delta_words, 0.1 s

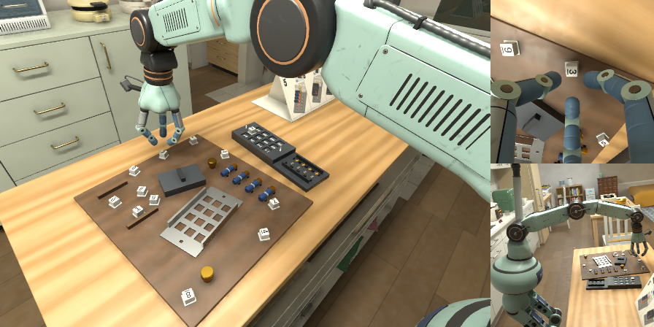R -192 397 582, -9 100 -1, 76 7 65, 27, tips 0 -22 147, 19 11 147, -18 11 147. Base. Camera 467, 3 63 78, 100 -4 0

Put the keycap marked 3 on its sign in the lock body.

R left 7 down 13 near 2 ccw 2 tipleft 1 open 1t500500500i500500500m501500500 B500500500
